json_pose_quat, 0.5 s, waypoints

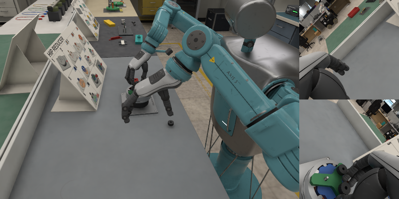R 527 -121 949, -1 -1 -100, 91 41 -1, 26, tips 15 26 124, 24 67 125, 6 67 125. L 541 232 1061, 1 0 -100, -100 0 -1, 96, tips 15 12 123, 21 -106 124, 4 -106 125. Base. Camera 620 642 1409, -16 -80 -58, -99 17 3
{"right": {"position": [0.527, -0.121, 0.949], "rotation": [0.001, 0.544, 0.839, -0.007], "gripper": 0.026, "thumb": [0.015, 0.026, 0.124], "index": [0.024, 0.067, 0.125], "middle": [0.006, 0.067, 0.125]}, "left": {"position": [0.541, 0.232, 1.061], "rotation": [0.002, -0.708, 0.707, -0.003], "gripper": 0.096, "thumb": [0.015, 0.012, 0.123], "index": [0.021, -0.106, 0.124], "middle": [0.004, -0.106, 0.125]}, "base": [0.000, 0.000, 0.000]}

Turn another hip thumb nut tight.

{"right": {"position": [0.528, -0.121, 0.950], "rotation": [-0.002, 0.095, 0.995, -0.002], "index": [0.024, 0.067, 0.126]}, "left": {"position": [0.540, 0.232, 1.061]}}
